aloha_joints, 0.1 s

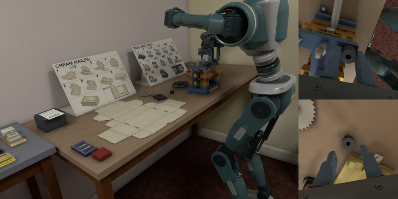R joints 87 50 -109 66 -83 70 -113, 540 -392 66, -1 0 -100, -78 -63 0, 41. L joints 99 3 -97 113 -85 81 -159, 282 -59 182, 0 1 -100, -100 -3 0, 25. Torso joints 418. Base. Camera -399 1211 471, 67 -66 -34, -73 -68 -10
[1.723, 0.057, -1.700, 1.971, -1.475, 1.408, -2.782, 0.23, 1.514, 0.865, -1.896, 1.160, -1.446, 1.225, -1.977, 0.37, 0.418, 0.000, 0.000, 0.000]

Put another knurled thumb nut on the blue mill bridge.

[1.727, 0.053, -1.705, 1.970, -1.473, 1.401, -2.571, 0.32, 1.514, 0.865, -1.896, 1.160, -1.446, 1.225, -1.977, 0.37, 0.418, 0.000, 0.000, 0.000]
